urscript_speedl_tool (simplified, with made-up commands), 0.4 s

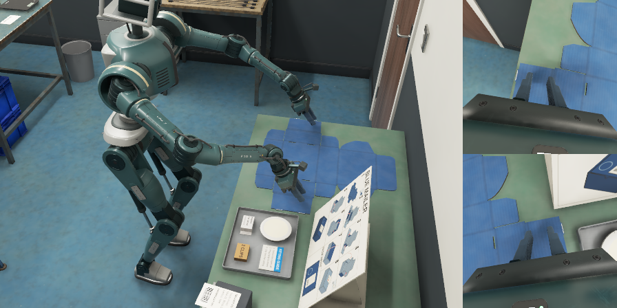R 245 1234 1230, 54 83 -12, -22 1 -98, 30. L 348 1238 1693, 55 82 -14, -22 -2 -98, 30. Base. Camera 2080, 0 65 76, 100 1 0

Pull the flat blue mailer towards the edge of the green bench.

right: speedl(in_tool([0.084, -0.002, 0.103, 0.00, 0.20, 0.03]), a=5)
right: rq_move(185)
left: speedl(in_tool([0.085, 0.001, 0.107, -0.01, 0.18, -0.01]), a=5)
left: rq_move(186)
set_base([0.000, 0.000, 0.000])
